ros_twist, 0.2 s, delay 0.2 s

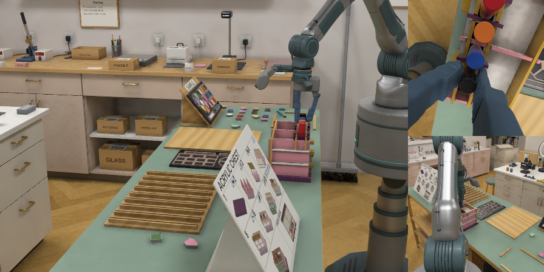R 339 479 1025, 0 1 -100, 99 14 0, 20. Base. Camera 72 2250 1522, 31 -90 -30, -95 -33 -1

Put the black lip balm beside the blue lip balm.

twist: {linear: {x: 0.001, y: 0.001, z: -0.003}, angular: {x: 0.00, y: 0.00, z: 0.00}}
gripper: {position: 0.015}
cmd_vel: {linear: {x: 0.000, y: 0.000}, angular: {z: 0.00}}
